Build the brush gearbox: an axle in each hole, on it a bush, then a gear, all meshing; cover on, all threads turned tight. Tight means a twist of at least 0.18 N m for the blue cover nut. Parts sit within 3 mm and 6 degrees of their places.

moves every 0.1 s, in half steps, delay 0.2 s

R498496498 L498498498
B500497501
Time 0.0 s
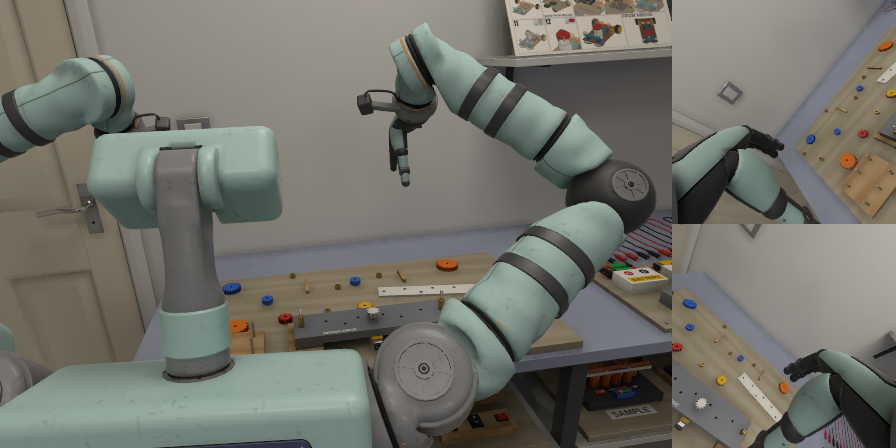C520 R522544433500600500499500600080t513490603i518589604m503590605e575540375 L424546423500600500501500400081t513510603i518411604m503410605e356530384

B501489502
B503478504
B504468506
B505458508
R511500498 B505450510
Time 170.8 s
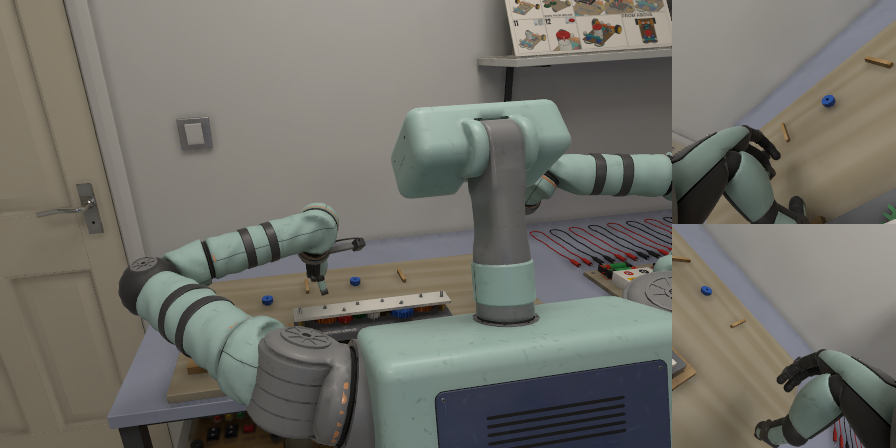C520 R575594461500600500488500599046t513510605i520569605m506569606e650553415 L480613464505600501534499406032t512491591i513430592m505464562e423574402

L418510550499480504500
L420514549499480504500
L425518546501482504500
L446520534502486502500
L470520518502492502500
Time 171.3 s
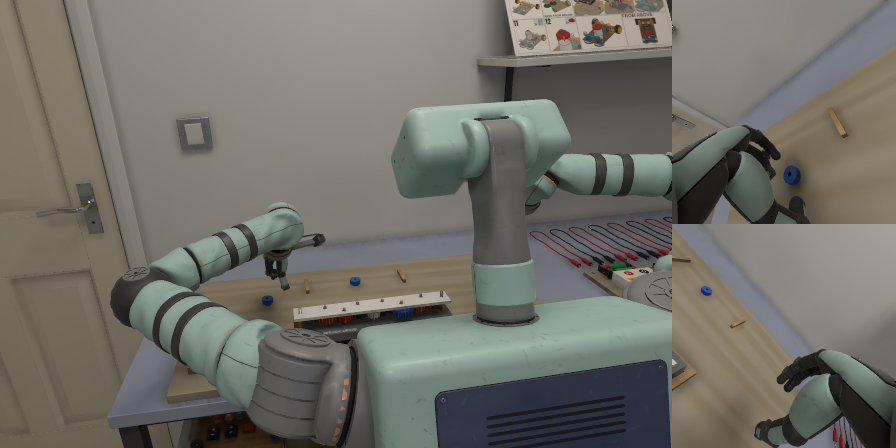C520 R575594461500600500488500599046t513510605i520569605m506569606e650553415 L457617478501600500551499414032t512491591i513430592m505464562e420577399

L488512508
hold
hold
L501496496
hold
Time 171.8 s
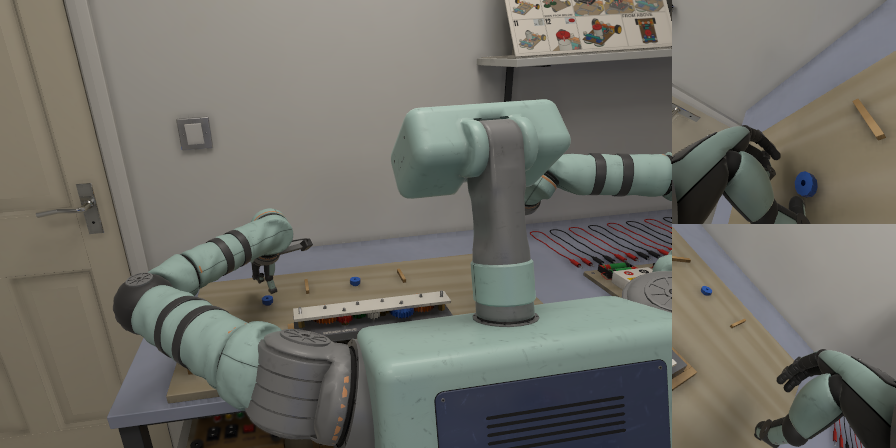C520 R575594461500600500488500599046t513510605i520569605m506569606e650553415 L450621482500600500555500416032t512491591i513430592m505464562e420580400

Lt501501503i500498504m500500504
Lt502506509i502491510m499496519
Lt501513512i504485512m499477537
Lt499517509i505484508m500456538
Lt500512504i505493503m501455523
Lt499507500i504499501m501467507
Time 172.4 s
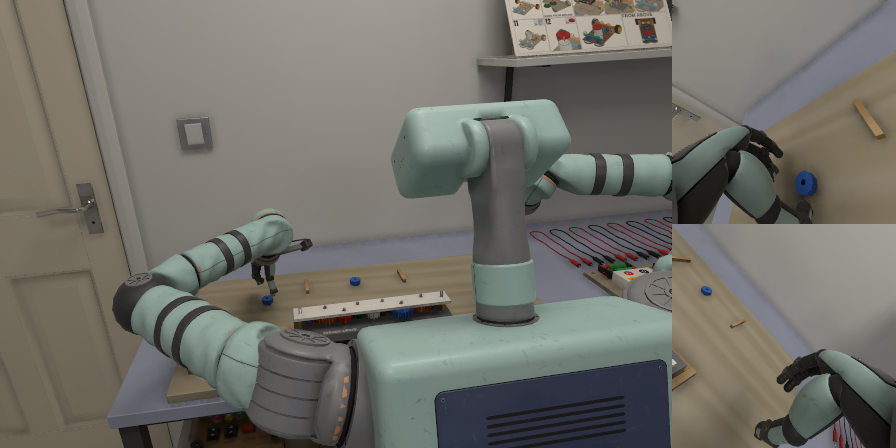C520 R575594461500600500488500599046t513510605i520569605m506569606e650553415 L450621482500600500555500416045t514497600i514420602m504460582e420580399

Li503499500m501483500
hold
hold
hold
hold
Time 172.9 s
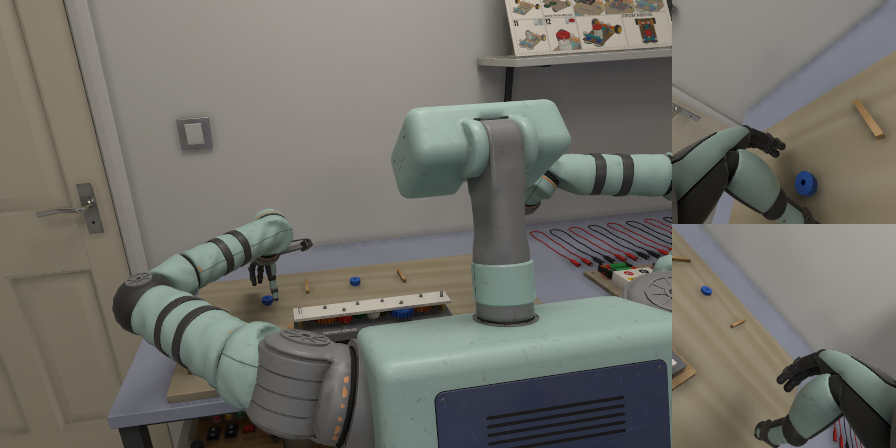C520 R575594461500600500488500599046t513510605i520569605m506569606e650553415 L450621482500600500555500416081t513510603i520412604m505411606e420580399

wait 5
Rt500506500i500495500m500495500 L500496498500502500500t500491501i500508501m500505500
Lt500486501i500514501m500511500
Ri500495500m500495500 Lt500486501i500514501m500511500
Rt500504499i500499500m500498499 Lt500489500i500511500m500511500
Rt500508499i500497500m500496499 Lt500488500i500511500m500511500
Rt499500500i500499500m500499500 Lt500489500i500511500m500512500
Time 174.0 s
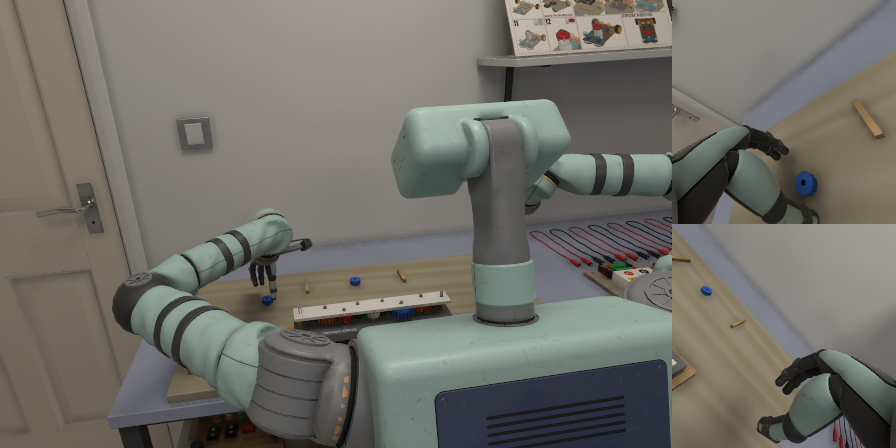C520 R575594461500600500488500599036t513515605i520564605m506564606e650553415 L450621482500600500554500416064t513498605i520424605m505419606e420580399

Lt500495500i500505500m500512500
Lt500497500i500504500m500505500
Rt500498500 Lt500501500i500501500
Lt500496499i500504499m500501499
Lt500499500i500501500m500502500
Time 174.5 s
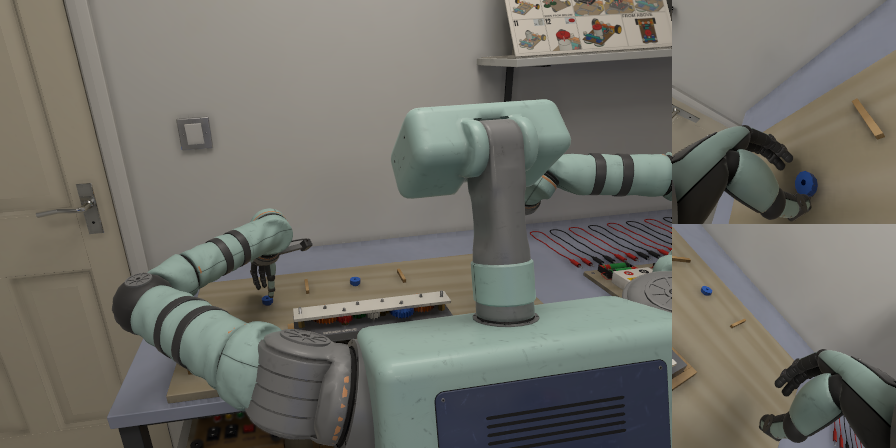C520 R575594461500600500488500599033t512517604i520562605m506562605e650553415 L450621482500600500554500416039t513486605i520436606m505435606e420580399

L500500498t500498500i500502500m500502500
L500510498500498500500t500494499i499503499m500504499
R498498500 L500522500500496500500t500498500i500503500m500503500
R485502505500498500500 L500526500t500496500i500504500m500505500
R468508516500496500500 L500526498t500497500m500504500
R445516527500494500500 L500516498t500496500i500504500m500505500
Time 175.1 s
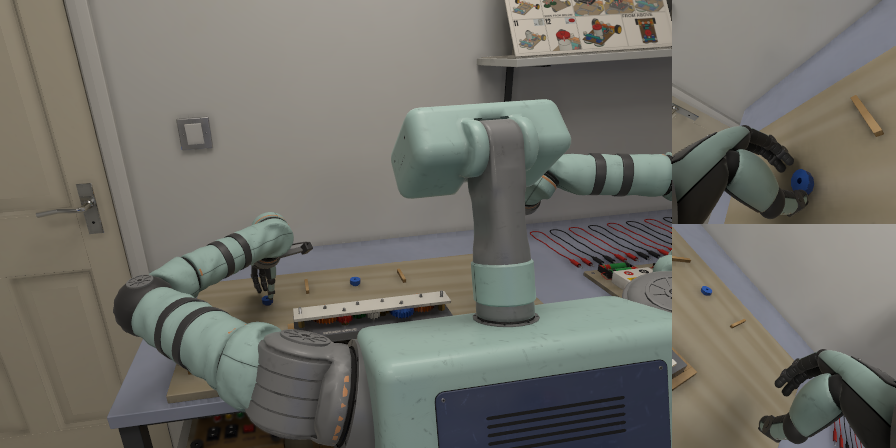C520 R575594461500600500488500599033t512516604i520562605m506562605e649553415 L450624482500600500555500417030t513481604i520440605m505439605e420581400

R425522537500492500500 Lt500496500i500504500m500505500
R415524543502492500500 Li500504500m500505500
R415526543502490502500 Lt500501500i500499500m500505500
R415526543502490502500 Lt500497499i500501499m500501499
R415524543502490500500 Lt501492498i499503499m500501499
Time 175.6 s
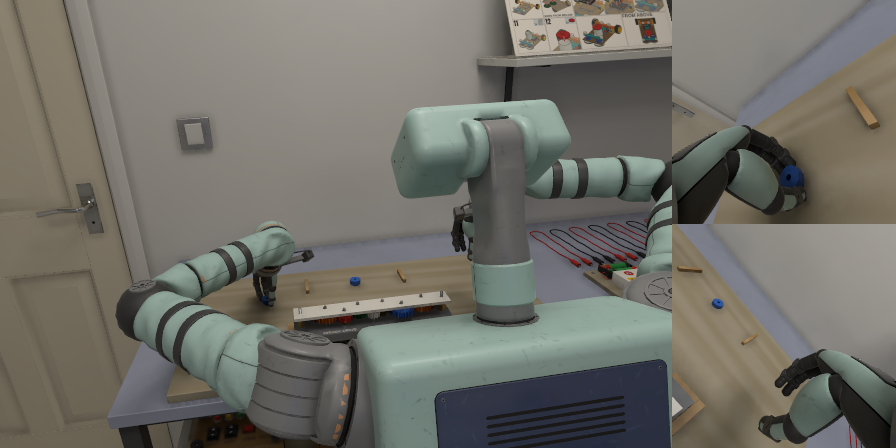C520 R558599470501600500482501598033t512516604i520563605m506562605e636555428 L450628482500600500556500417021t513479605i520445605m505445605e421583400

R415524543502490500500 Lt501491498m500501499
R415526543502490502500 L501494496t500494499
R415526543502490502500 L504476493t500494499m500503499
R415526543502490500500 L509456486500498500500i500504499
R415524543502490502500 L523442460500496500500t500493498
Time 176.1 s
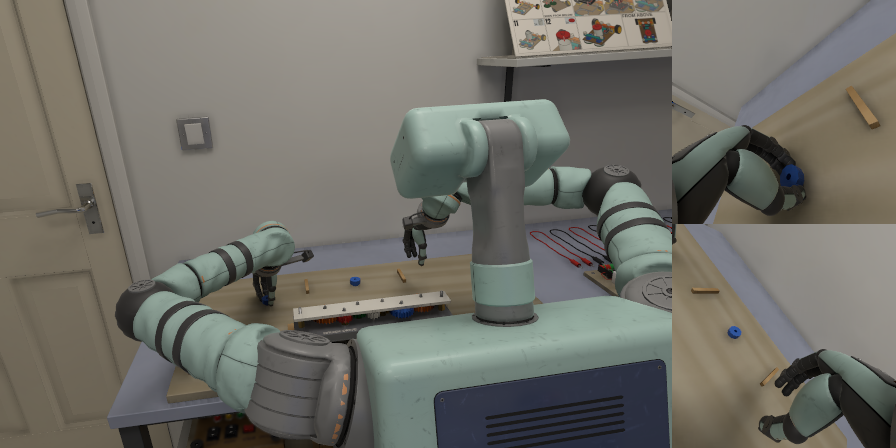C520 R535607482500600499473501596033t512516604i520563605m506562605e614560440 L450628482500600500556500417020t513477604i520445605m505445605e420583400

R415524543502490502500 L536434434500494500500t501492498i500505499m500504498
R420528542504492503500 L546436420500492500500t501491498
R424532539504492503500 L549442414498492500500t501490498i499505499m500505498
R447532530 L549444412498492500500i499505499
R470526516502496500500 L551446413498492500500
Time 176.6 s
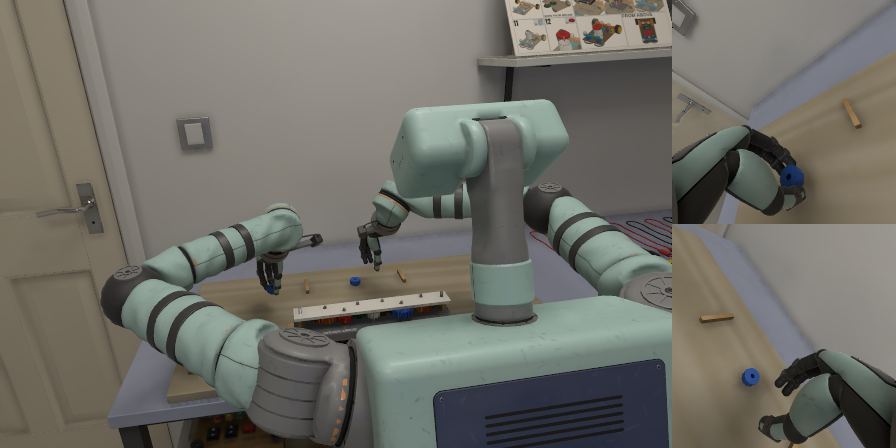C520 R511615494500600499465501594034t512516604i520563605m506562605e588568443 L457613469500600501559501419019t513477604i520445605m506446605e418574396

R489512506 L552450411498492500500
R500502500 L549456414498492502500
L538482436
L524506462498498500500
L510510484
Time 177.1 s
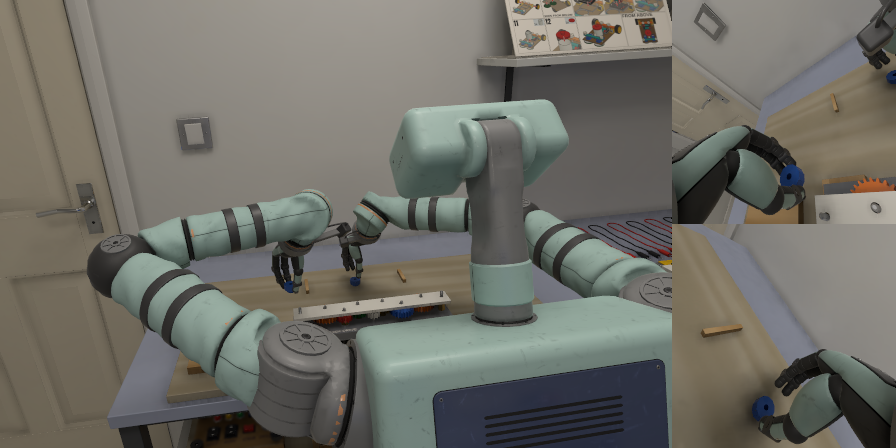C520 R502621499501600499462501592034t512516604i520563605m506562605e578574442 L470601446500600501565501424019t513477604i520445605m506446605e420559393

L503502495
L503498496498500500500
hold
hold
R502496498
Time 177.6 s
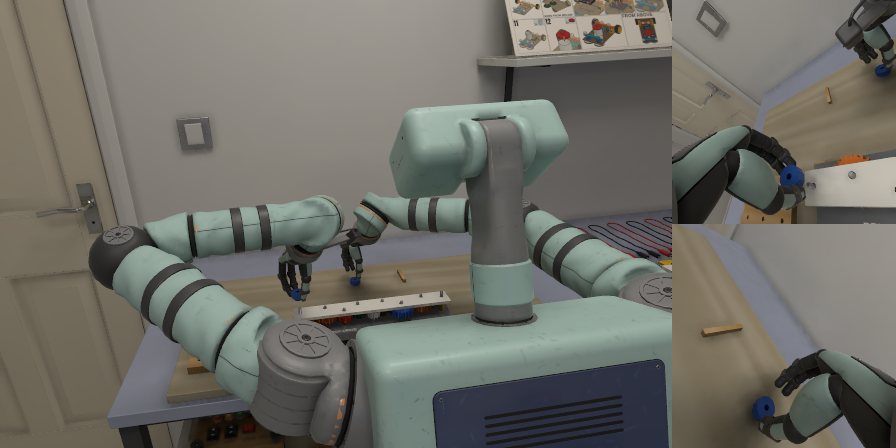C520 R502621499500600500462500592034t512516604i520563605m506562605e578574442 L473602442500600500565500424019t513477604i520445605m506446605e420558393

L504496499
hold
L504496499
hold
hold
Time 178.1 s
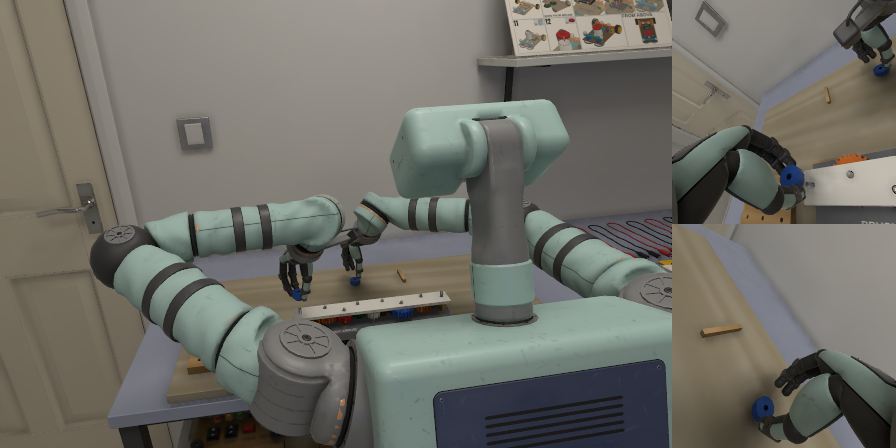C520 R502621499500600500462500592034t512516604i520563605m506562605e578574442 L474602442500600500565500424019t513477604i520445605m506446605e421558394

hold
L500504498502500498500
L500512498505500497500
L501516496507500495500
L501516496507500495500
L500514498
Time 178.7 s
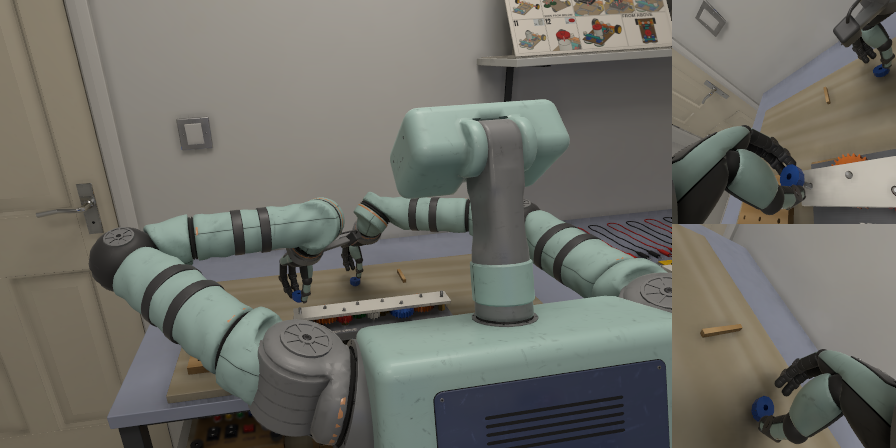C520 R502621499500600500462500592034t512516604i520563605m506562605e578574442 L473604442501600502565500424019t513477604i520445605m506446605e420559393

L500512498
L502506498t502490497i499506498m499504499
L502500498
hold
hold
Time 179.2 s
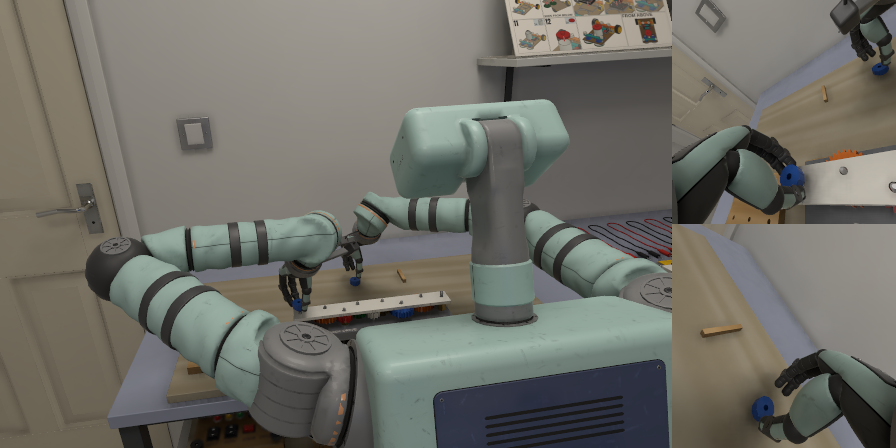C520 R502621499500600500462500592034t512516604i520563605m506562605e578574442 L473608442503600505565501424019t513477604i520446605m506446605e419562392

R505510497 L503502496t501493498i499505499m500503499
R507522497502502500500t500503500i500497500m500497500 L503506496t500497500i500502500m500501500
R504526499t500505500i500495500m500495500 Lt500501500i500499500m500499500
R502524498m500495500
R503514496t500504500i500495500m500495500 L502496498495500503500t500501500i500499500m500499500
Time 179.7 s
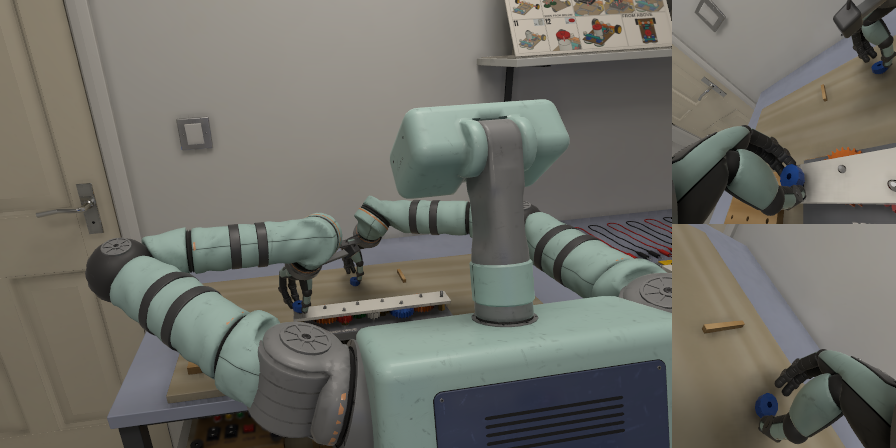C520 R503624499500600500462500593033t513516604i520562605m506562605e578575442 L473609442503600505565502424020t513477604i520445605m505446605e419563393

Rt500504500i500495500m500495500 L502494500491500506500t500501500i500498500m500498500
Rt500504500i500495500m500495500 Lt500503500i500497500m500496500
Rt500499500i500497500m500499500 Lt500503500m500497500
Rt500504499i500499499m500498499 L503496496500500502500t500502500i500498500m500498500
Rt501509498i499498499m500497498 Lm500498500
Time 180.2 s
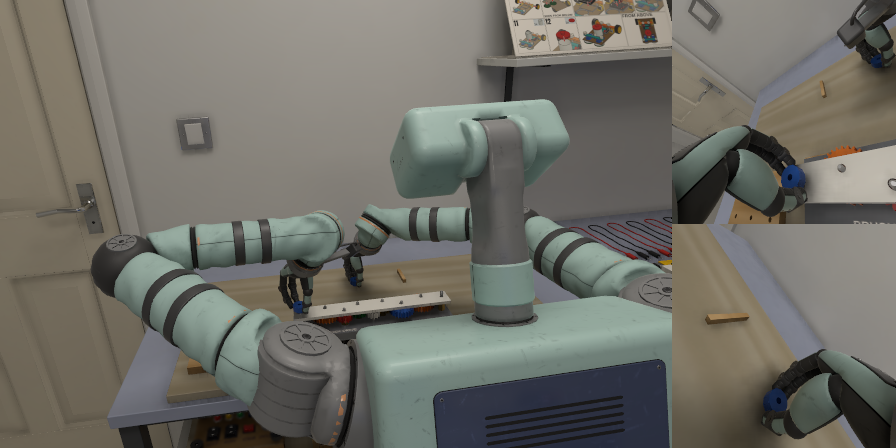C520 R503628499500600500463500593021t513521605i520555606m506555606e578577442 L473609442501600500565500424025t513480604i520443605m505443605e420562394

Rt501513497i499496499m500496498 Li500499500
R503494496t501511497
R505480495i499494498m499494498 L502496498
R510464490t500508498m499495498
R527452467500494502500t500506499i500495499m500496499e545480508
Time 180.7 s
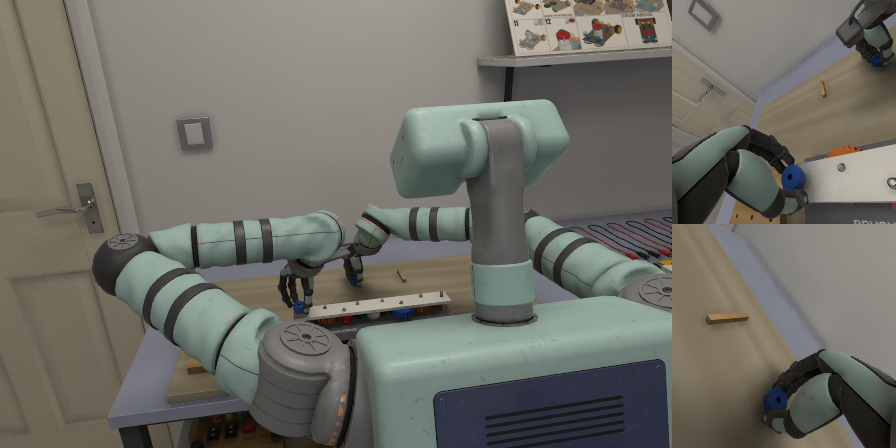C520 R503627499500600500463500593019t513523604i520555606m506554605e578577442 L473609442500600500565500424029t513482604i520440605m505440605e420561394

R546444444500488502500e576472510
R559448433498486500500t500508498e587468504
R562456427498484500500t500510498
R561460423498484500500t501511497m500496498
R561460423498486500500i499495498m500495498
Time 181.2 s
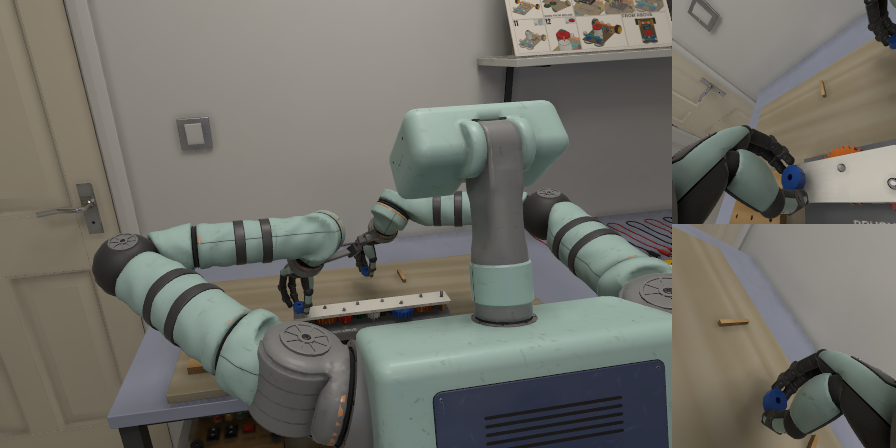C520 R511616489499600501456499590019t513522604i520554605m506554605e593569444 L473609442500600500565500424029t513482604i520440605m505440605e420562395

R563462423498486498500
R563462423498486498500i499494498
R563462425498484500500
R563464425498484500500
R563468423496486499500
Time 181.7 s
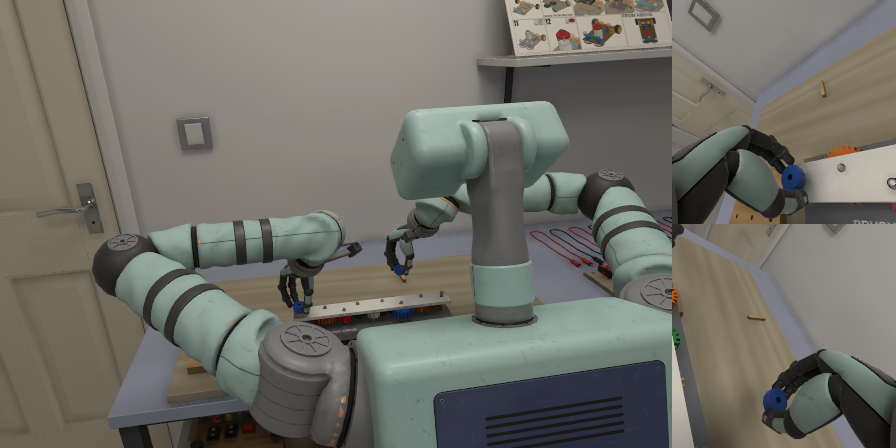C520 R528606469500600501444499583018t513523604i520555605m506554605e616561439 L473609442500600500565500424029t513482604i520440605m505440605e420562394

R558476426496486499500
R540496447
R520514472498496498500
R508514489t501509498i499495499m499496499
Rt501507498i499496499m499497499
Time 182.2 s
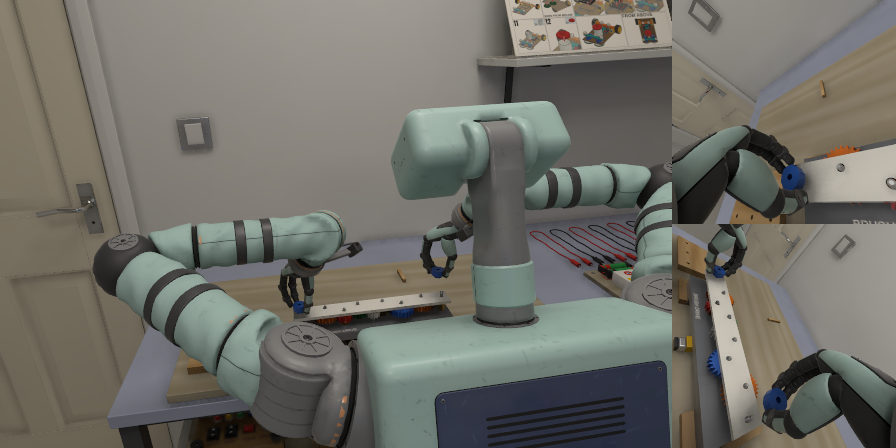C520 R544600451499600500435499576018t513523604i520554605m506554605e634558431 L474609442500600500565500424029t513482604i520440605m505440605e420562395

hold
hold
hold
hold
L500498498
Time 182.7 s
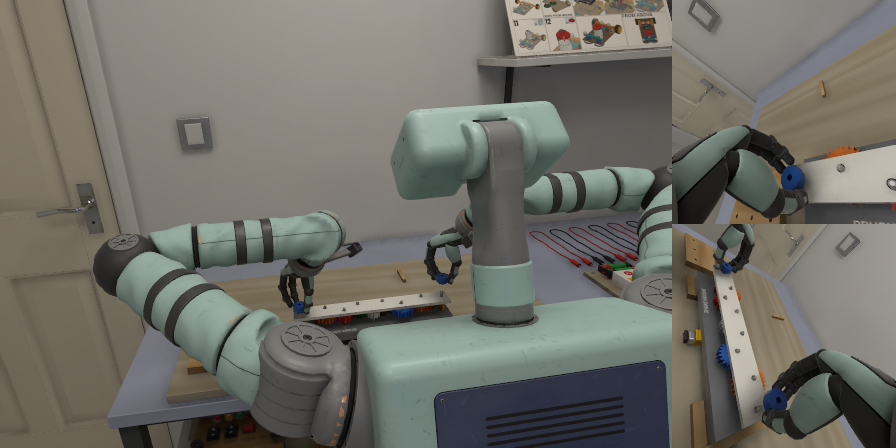C520 R545602450500600500434500575019t513523604i520555605m505554605e635559430 L473609442500600500565500424029t513482604i520440605m505440605e420562395

L498500498
hold
hold
hold
R500504498
R500512500
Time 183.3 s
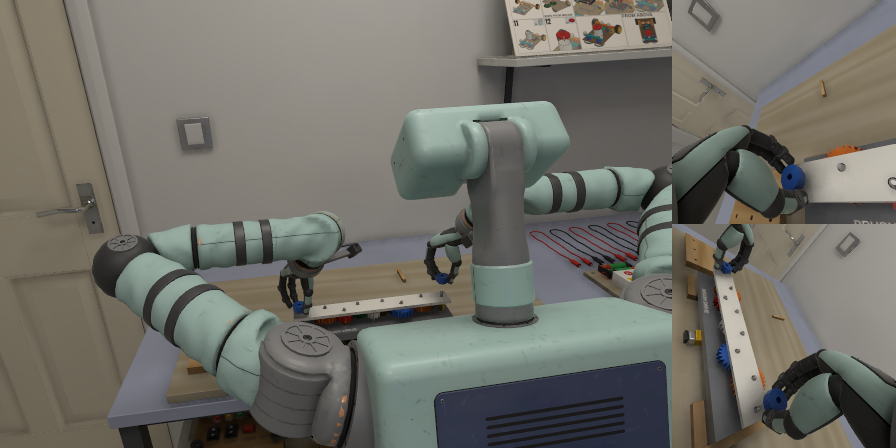C520 R545602450500600500434500575019t513523604i520555605m505554605e635559430 L473609442500600500565500424029t513482604i520440605m505440605e420562394

R500516500
R500516500t500507499
R500516498
R500512498
R500506498
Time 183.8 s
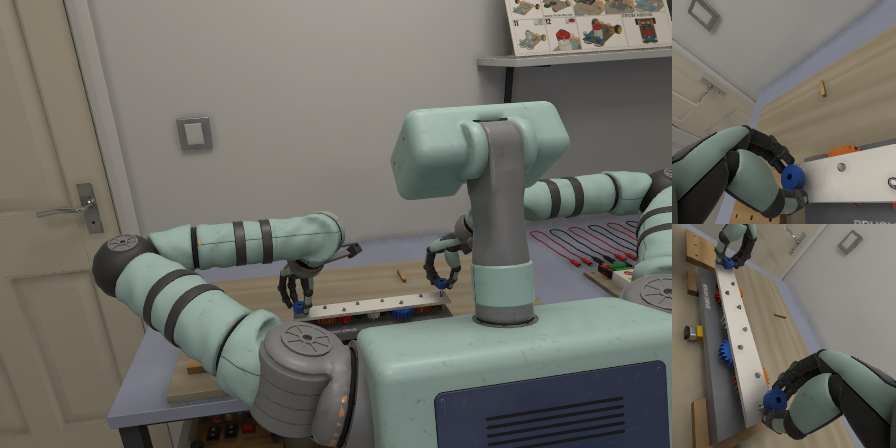C520 R544606450500600500434500575019t513523604i520555605m505554605e635560431 L473609442500600500565500424029t513482604i520440605m505440605e420562394

hold
hold
hold
R502502498t500504499i500498499m500498499
R502506498t500500499i500499500m500499500
Rt500499500i500501500m500501500
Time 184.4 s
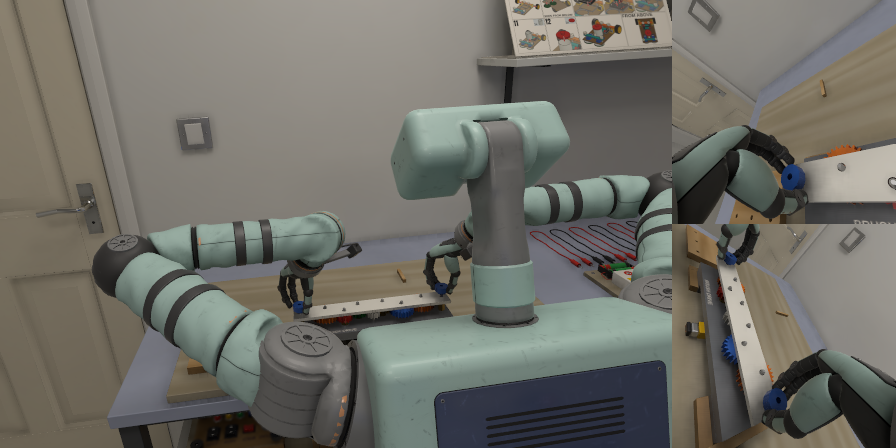C520 R544608450500600500434500575019t513523604i520555605m505554605e635561431 L473609442500600500565500424029t513482604i520440605m505440605e420562394

hold
Rt500499500i500501500m500501500
R500496498t500498500i500502500m500502500
Rt500497500i500504500m500504500
R500496498i500503500m500505500
Rt500499500
hold
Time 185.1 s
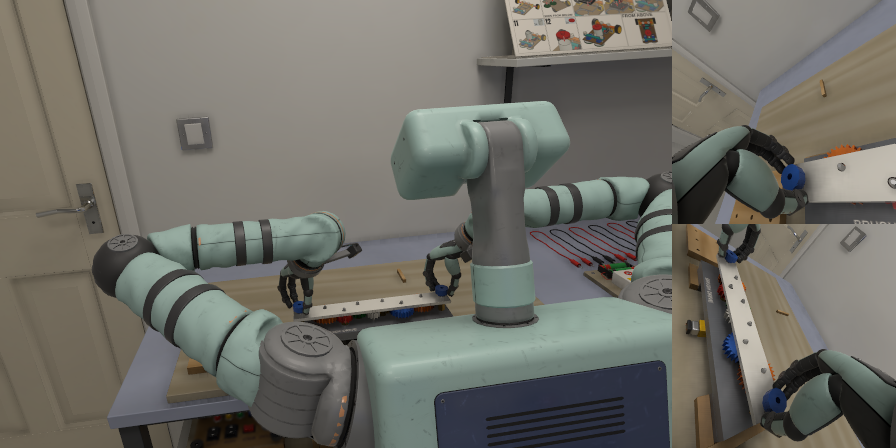C520 R545609450500600500434500575025t513520604i520558605m505557605e635562431 L473609442500600500565500424029t513482604i520440605m505440605e420562394

Rt500503500i500497500m500497500 Lt500497500i500503500m500502500
R500498498500502500500t500505500i500495500m500495500 L500496498t500495500i500505500m500505500
Rt500505500i500495500m500495500 L502496500500502500500i500505500
R498498498500504500500t500505500i500496500m500495500 Lt500496500i500504500m500505500
R500496498502510500500t500504499i499499499m500499499 L500496498500508500500t500498500i499501500m501500500
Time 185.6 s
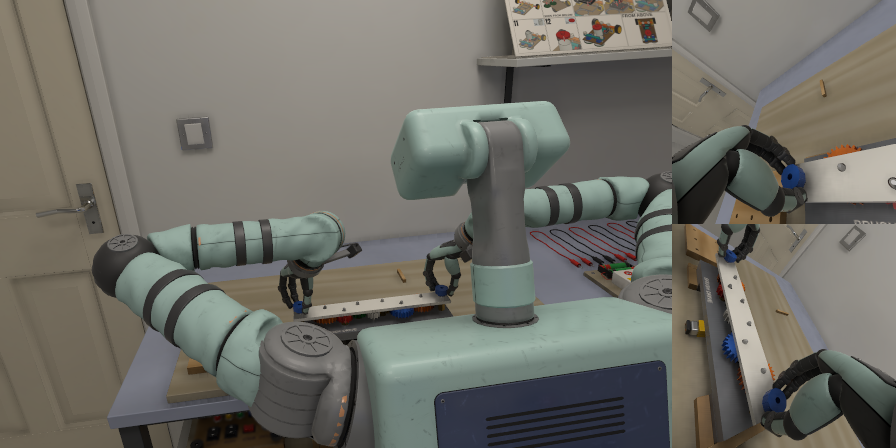C520 R545609450500600500435500576022t513521604i520556605m505557605e635562431 L473609442500600500565500424024t513479604i520443605m505443605e420562394

R500498498500540500500t501511497i499496498m500496498 L500496498500534500500t501491498i499504499m500502499
R500498498500572500500t502518494i499492497m500494496 L500496498500562500500t502484495i499507497m500505497
R498496498500588500500m500493497 L498498498500576500500t502482494i499509497m500507497
R498496498500594500500t503518495i499491498m500493498 L498496498500582498500t501482494i499511497m500509497
R498496498500596500500i498491498 L500496498500584498500
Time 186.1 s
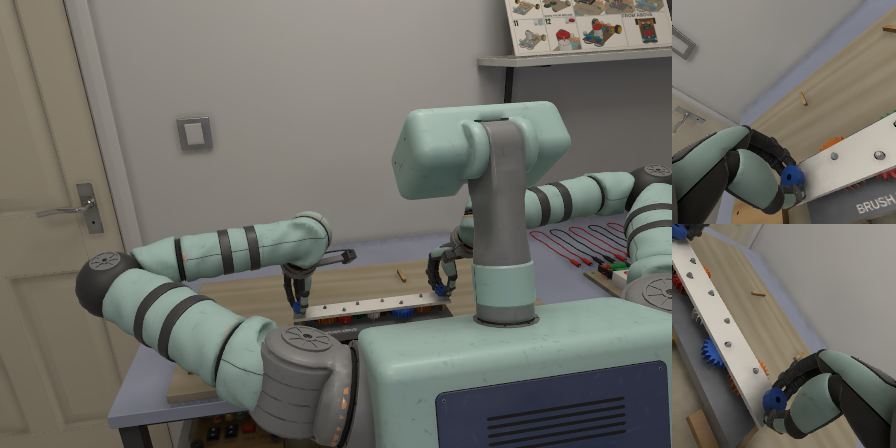C520 R545609450500600499468500595017t511524604i520555605m505554604e629559434 L473609442500600499537499407019t513476604i520445605m505445604e416566389

R498496500502598498500t504517495 L500496498502584498500
R498496500500598498500 L500496498502584500500
R500496498500596498500e422476502 L500496498500582500500
R500496500500596500500t506518494e431480498 L500496500500582498500
R500496500500596500500 L500496500500582498500
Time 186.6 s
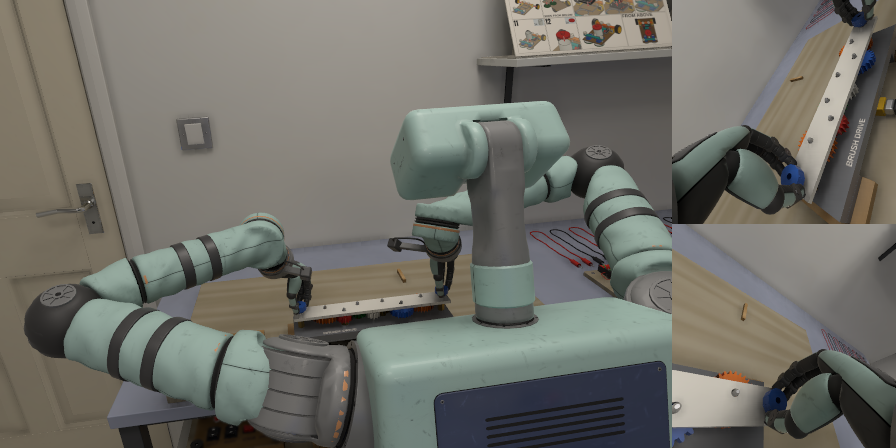C520 R544609450499600500555501583017t510524604i520554605m505553605e606550438 L473609442499600500460500408018t513476604i521446605m505446605e409569372

R502496500500596500500e449496499 L502496498498582500500e500542531
R502496500500596500500t504514496i499494498m500495498 L502496498498582500500t500488497i498508498m500506498
R502496500500598500500t501505499i500498499m500498499e469508502 L500496498498584500500t500496499i499503499m500502499
R502498500500584500500t500499500i500501500m500501500e477506501 L502496498500572500500t500501500i500499500m500500499
R502496500500512500500t500499500m500501500 L502496498500504500500t500502500m500499500
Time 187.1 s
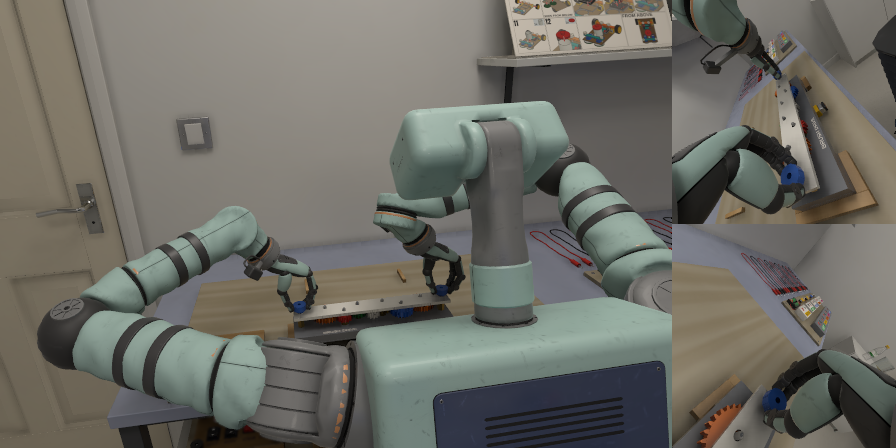C520 R544609450500600500600500508018t512523604i520554605m505553605e591548437 L473609442500600500407500462018t514475604i521445606m505445605e408576376

R502496498500434500500t501498500i500502500m500502500 L501498496500430502500t499502500i500499500m500499500
R503496496500400500500t501498500i500503500m500502500 L501496494500398502500t499502500i500498500m500497500
R503496496500394500500t501496500i500504500m500504500 L503494496500392500500t500504500i500496500m500496500
R502498498500394502500t501497500i500504500m500504500 L504496499500392498500t500503500m500496500
R502498500500396502500i500502500 L504498499502392498500i500498500m500498500
